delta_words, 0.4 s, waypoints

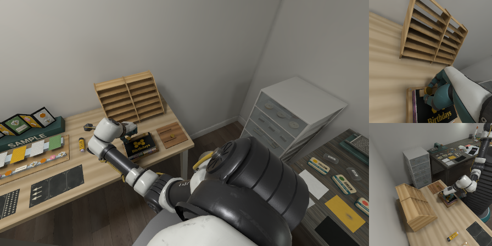R -283 631 465, -2 100 -1, 12 1 99, 9, tips 15 30 124, 15 63 125, 7 45 63, -10 42 56, -22 41 51. Base. Head -55 48. Camera 710, 0 74 67, 100 0 0

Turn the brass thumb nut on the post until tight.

R left 1 up 1 near 1 cw 49 tipright 1 close 9t502518494i503483494m500500500r500500500l500500500 B500500500
